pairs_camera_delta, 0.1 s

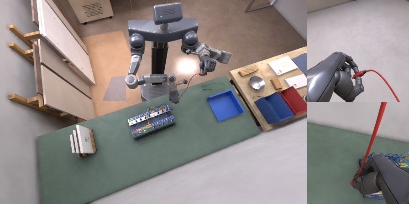R 210 -10 1201, 32 33 89, -4 94 -33, 0, tips 15 36 124, 16 53 125, 7 43 68, -10 40 61, -20 39 54. L 291 -148 805, -13 99 -5, -4 5 100, 1, tips 18 -35 106, 20 -56 107, 7 -45 63, -10 -43 56, -22 -42 51. Base. Camera 2131, 1 -35 -94

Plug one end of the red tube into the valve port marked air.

R: position x=+0 y=+0 z=+0 thumb thumb_x=+0 thumb_y=+7 thumb_z=-2 index index_x=+1 index_y=-7 index_z=-2 middle middle_x=+0 middle_y=+0 middle_z=-3 ring ring_x=+0 ring_y=+0 ring_z=-2 little little_x=+0 little_y=+0 little_z=-1 | L: position x=+0 y=+0 z=+0 rotation rx=+0.0 ry=-0.1 rz=+0.0 grip=-1 thumb thumb_x=+3 thumb_y=-15 thumb_z=-8 index index_x=+3 index_y=+15 index_z=-11 middle middle_x=+0 middle_y=+0 middle_z=+0 ring ring_x=+0 ring_y=+1 ring_z=-1 little little_x=+1 little_y=+1 little_z=+0 | base forward=+0 left=+0 turn_left=+0.0
